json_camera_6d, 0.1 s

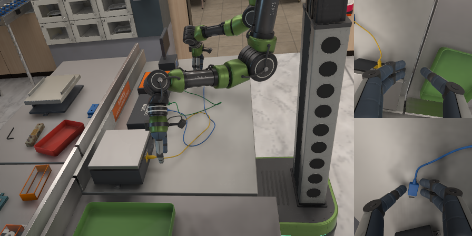R 125 -271 1877, 14 82 56, -37 57 -74, 26, tips 0 -22 146, 12 22 146, -12 22 146. L -51 118 1112, 5 83 56, 1 56 -83, 30, tips 0 24 145, 12 -23 146, -12 -23 147. Base. Camera 866, -14 -82 -56
{"right": {"position": [0.125, -0.271, 1.877], "rotation": [0.917, 0.101, -0.386, -0.372, 0.566, -0.736], "gripper": 0.026, "thumb": [0.000, -0.022, 0.146], "index": [0.012, 0.022, 0.146], "middle": [-0.012, 0.022, 0.146]}, "left": {"position": [-0.051, 0.118, 1.112], "rotation": [0.999, -0.046, -0.015, 0.013, 0.560, -0.828], "gripper": 0.030, "thumb": [0.000, 0.024, 0.145], "index": [0.012, -0.023, 0.146], "middle": [-0.012, -0.023, 0.147]}, "base": [0.000, 0.000, 0.000]}

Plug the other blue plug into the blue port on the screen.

{"right": {"position": [0.127, -0.266, 1.880], "rotation": [0.917, 0.101, -0.386, -0.372, 0.567, -0.735], "gripper": 0.019, "thumb": [0.000, -0.017, 0.146], "index": [0.012, 0.018, 0.146], "middle": [-0.012, 0.018, 0.146]}, "left": {"position": [-0.051, 0.118, 1.112], "rotation": [0.999, -0.046, -0.015, 0.013, 0.561, -0.828], "gripper": 0.030, "thumb": [0.000, 0.025, 0.145], "index": [0.012, -0.023, 0.146], "middle": [-0.012, -0.023, 0.147]}, "base": [0.000, 0.000, 0.000]}
